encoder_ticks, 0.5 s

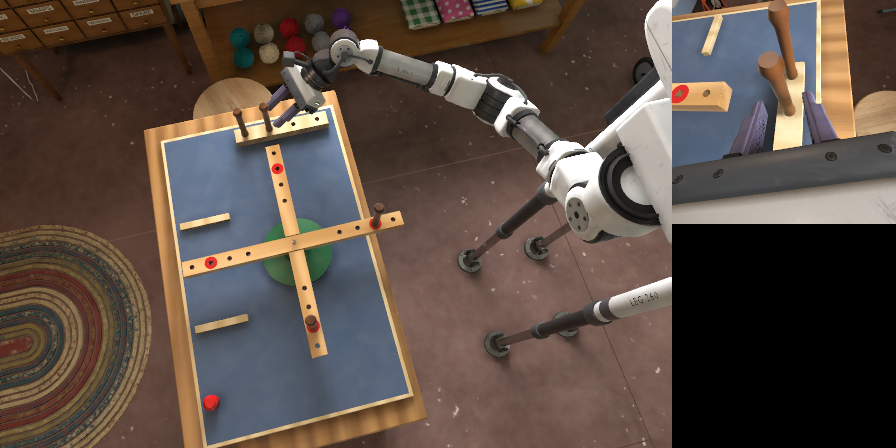R joints 90 63 -66 78 -90 61 -40, 764 -444 88, 79 19 -58, 23 -97 0, 40. Torso joints 636. Base. Camera 756 177 1062, -7 -31 -95, -97 22 0
3073,2759,1296,2939,1024,2741,1591,40,636,0,0,2048

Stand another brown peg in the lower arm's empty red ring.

3045,2759,1285,2932,985,2695,1637,40,636,0,0,2048
